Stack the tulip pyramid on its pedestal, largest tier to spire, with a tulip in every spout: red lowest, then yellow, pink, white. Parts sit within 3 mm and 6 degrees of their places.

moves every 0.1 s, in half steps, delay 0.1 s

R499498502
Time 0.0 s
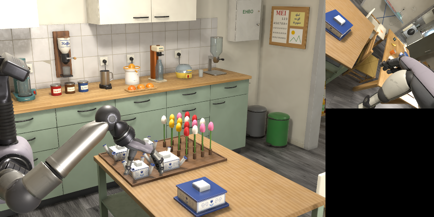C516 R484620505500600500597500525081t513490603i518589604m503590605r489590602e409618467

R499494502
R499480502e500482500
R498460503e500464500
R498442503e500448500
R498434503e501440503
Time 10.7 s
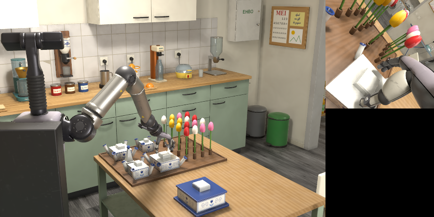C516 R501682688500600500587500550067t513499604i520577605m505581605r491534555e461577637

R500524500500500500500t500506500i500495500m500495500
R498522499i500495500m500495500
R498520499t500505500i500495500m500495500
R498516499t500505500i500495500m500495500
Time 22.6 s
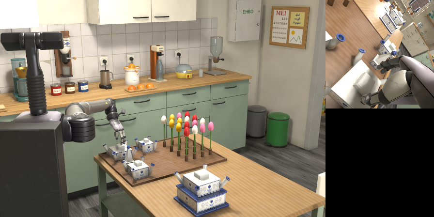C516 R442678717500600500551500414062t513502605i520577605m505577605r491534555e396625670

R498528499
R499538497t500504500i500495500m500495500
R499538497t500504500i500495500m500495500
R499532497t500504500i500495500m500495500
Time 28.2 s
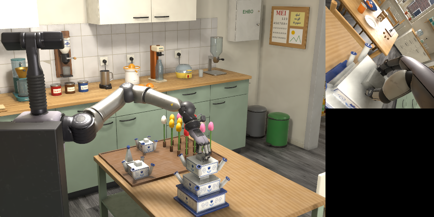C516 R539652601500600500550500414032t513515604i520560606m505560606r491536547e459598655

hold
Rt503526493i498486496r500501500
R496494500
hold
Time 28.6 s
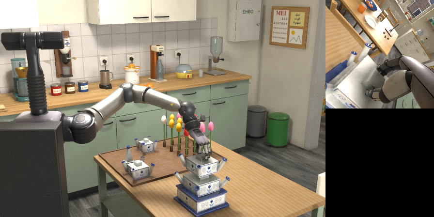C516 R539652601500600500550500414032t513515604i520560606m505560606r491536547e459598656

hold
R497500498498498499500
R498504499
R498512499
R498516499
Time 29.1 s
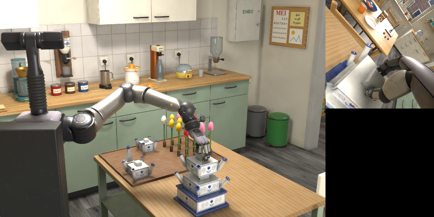C516 R539652601501600499551499414032t513515605i520560606m505560606r491536547e459598656

R497522498
R496524500
R496522500
R497516501
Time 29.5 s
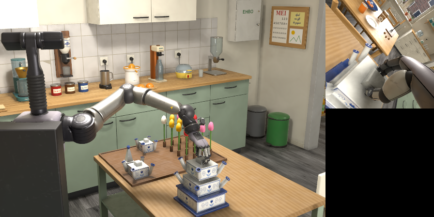C516 R539656601501600499551499414032t513515605i520560606m505560606r491536547e460600656

hold
hold
R497498498
hold
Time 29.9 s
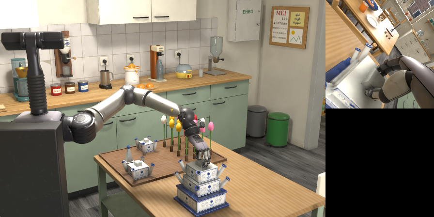C516 R539658601501600499551499414032t513515605i520560606m505560606r491536547e460600656

hold
hold
Re500492496
Re501466482
Re502444469
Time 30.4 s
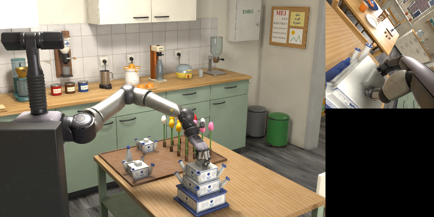C516 R539658601501600499551499414032t513515605i520560606m505560606r491536547e460599655

Re503432460
Re504432454
Re505438452
Re506444450
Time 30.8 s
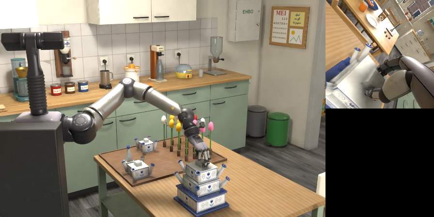C516 R538658601501600499551499414032t513515605i520560606m505560606r491536547e460588648

R499496502e507450449
Re508454447
Re508458444
R497498501t501516497i499491498m500492497e507464449
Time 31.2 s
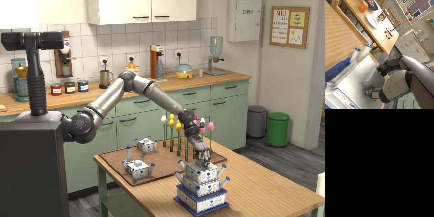C516 R539658601501600499551499414032t513515605i520560606m505560606r491536547e461581642

R497496501t500503500i500499500m500499500e505476464
Rt500499500i500501500m500501500
R497494501t500498500i500503500m500503500
R497488501t500497500i500504500m500504500
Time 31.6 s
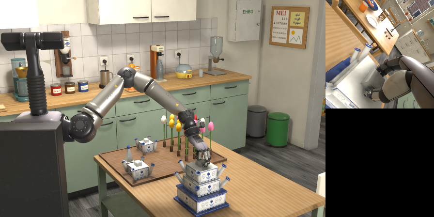C516 R539658601501600499551499414036t513513605i520561606m505561606r491536547e462576636

R497472501t500495500i500507500m500506500r500499501
R496458502t500491500i500511500m500511500r500499504
R491454507t499494500r500498506
R477462523500498500500r500498506
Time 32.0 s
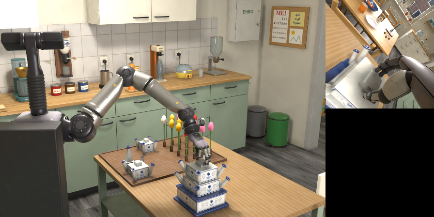C516 R539654601501600499551499414051t513507605i520570606m505570606r491535549e459574635

R447478554i500501499r500499504
R421500586500490500500t500501500r500500503
R403526605499474502500
R397550607499460502500r500500501
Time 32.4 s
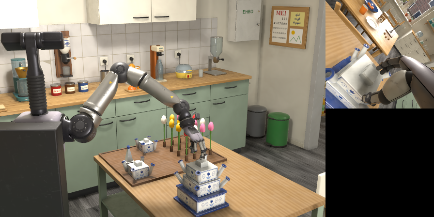C516 R530651610501600500554499416055t513505605i520573605m505574606r491534555e449571642

R400574601499456502500
R403588593501464503500
R405598590
R402596586502496501500
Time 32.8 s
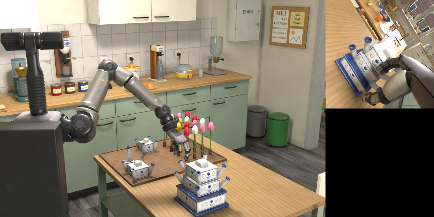C516 R514663627500600499571499430055t513506605i520573605m505574606r491534555e437574651

R400588582502516501500e442554563
R396570580502532501500
R396550578502540501500
R392530580500540500500
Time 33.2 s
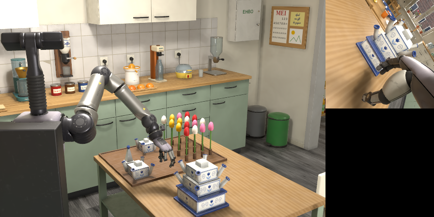C516 R499677641500600500565500424055t513506605i520573605m505574606r491534555e426582661

R386510583499530502500e418512512
R383496587499518502500e415498498
R388486583
R403482570502504501500
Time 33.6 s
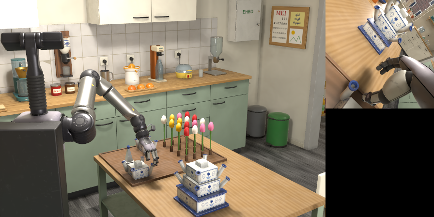C516 R480679655500600499552499414055t513506605i520573605m505574606r491534555e412584662

R430488551
R456494532e478492489
R476500516e500490493
R489502507e509490496
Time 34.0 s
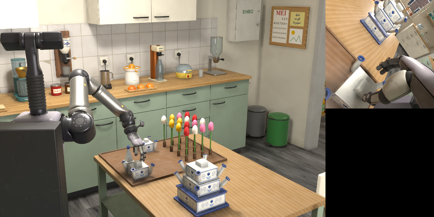C516 R470678662500600500551500414055t513506605i520573605m505574606r491534555e406583661

Re510494499
hold
hold
hold
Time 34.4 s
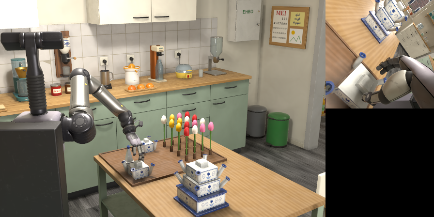C516 R469678664500600500551500414055t513506605i520573605m505574606r491534555e407582661

hold
hold
R501498498
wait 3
R498514499t500501500i500496501m500497500
R498530499t500503500i500494501m500495500
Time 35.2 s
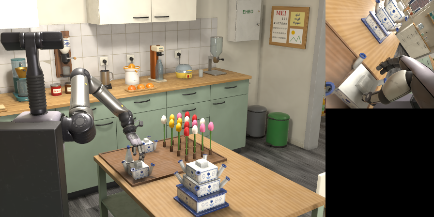C516 R469679664500600500551500414054t513506605i520572605m505573606r491534555e407582661

R498538499i500494500
R498538499t500503500i500496500m500495500
R498532499t500503500i500494500m500494500
R498526499t500503500i500495500
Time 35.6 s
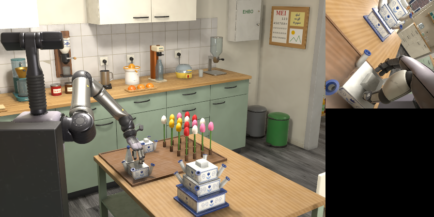C516 R469684664500600500551500414046t513508605i520566605m505568606r491534555e408585663

Rt500504500i500494500m500494500
Rt500504500i500494500m500494500
Rt500504500i500494500m500494500
Rt500505500i500494500m500494500
